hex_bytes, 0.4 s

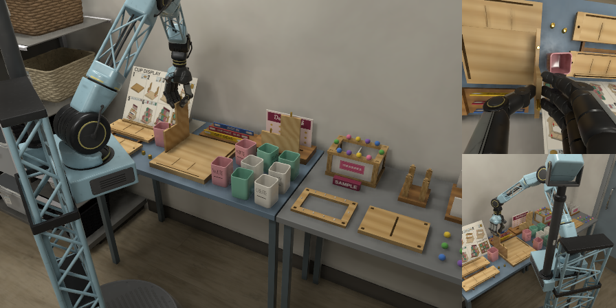R -266 798 1777, -10 99 -2, -86 -8 50, 4, tips 0 -16 175, 30 11 178, 0 11 178, -30 11 178. Base. Camera 1020, -2 52 85, 100 3 0

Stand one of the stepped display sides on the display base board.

8937F28AC80674F7F4FFF800800800800800800800800800800800800800800800
